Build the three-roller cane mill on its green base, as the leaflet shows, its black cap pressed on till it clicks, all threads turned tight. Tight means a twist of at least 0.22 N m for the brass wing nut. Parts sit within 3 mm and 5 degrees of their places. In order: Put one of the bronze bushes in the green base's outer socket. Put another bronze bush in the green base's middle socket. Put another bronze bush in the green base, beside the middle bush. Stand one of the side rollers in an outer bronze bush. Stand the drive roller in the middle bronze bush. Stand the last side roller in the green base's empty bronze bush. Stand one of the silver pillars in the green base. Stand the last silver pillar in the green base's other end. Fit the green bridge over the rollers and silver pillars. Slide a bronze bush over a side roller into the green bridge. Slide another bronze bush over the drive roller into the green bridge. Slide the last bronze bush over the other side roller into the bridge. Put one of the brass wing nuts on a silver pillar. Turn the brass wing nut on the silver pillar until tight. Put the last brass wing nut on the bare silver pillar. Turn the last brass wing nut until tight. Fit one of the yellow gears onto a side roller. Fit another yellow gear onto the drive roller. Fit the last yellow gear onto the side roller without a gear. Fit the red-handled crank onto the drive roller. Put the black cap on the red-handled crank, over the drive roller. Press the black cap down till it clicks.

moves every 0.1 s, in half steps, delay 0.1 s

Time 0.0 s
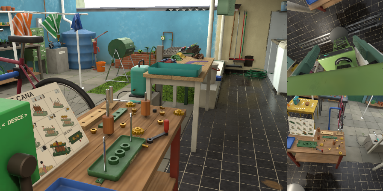C517 R548499401500600500542500591104e615346370

hold
R500504500
R500516500e500516500
R500532500e502534499
R500546500e498544501
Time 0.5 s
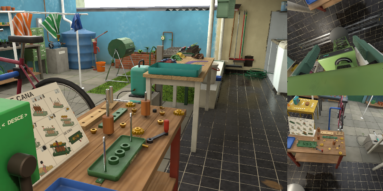C517 R548503401500600500542500591104e614349370

R500554500e489544505
R498548501e492542503
R500540500e502540499
R502538499e503540498
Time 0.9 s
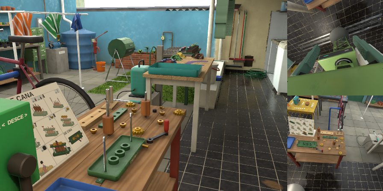C517 R548513401500600500542500591104e613359371

R500540500e502542499
R498542501e500542500
R500538500e503542498
R500530500e513540494
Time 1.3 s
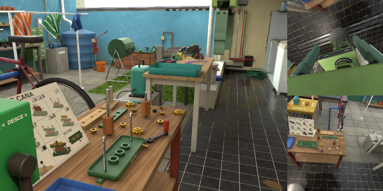C517 R548522401500600500542500591104e613368371

R500514500e513526494
hold
hold
hold
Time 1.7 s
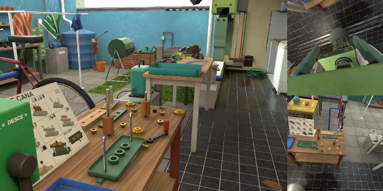C517 R548523401500600500542500591104e615371370

hold
hold
B500495499
B500485496
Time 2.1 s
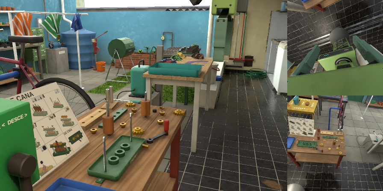C517 R548524402500600500542500591104e615371371

B500473492
B501461488
B502452486
B502445484
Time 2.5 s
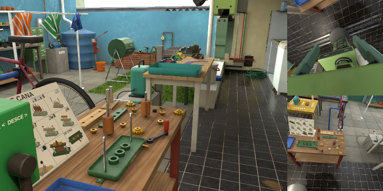C517 R555524419500600500545500589104e620371386

B502441483
B503440482
B504441482
B505445484
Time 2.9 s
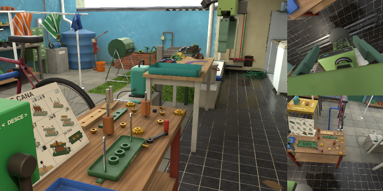C517 R566524448500600500550500587104e630371412

B505451486
B504460488
B504471491
B502483495
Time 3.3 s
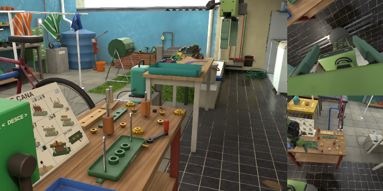C517 R574524469500600500553500585104e636371430

hold
hold
hold
hold
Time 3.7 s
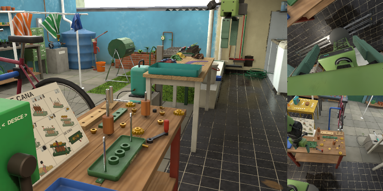C517 R574524470500600500553500585104e637371431

hold
hold
hold
hold
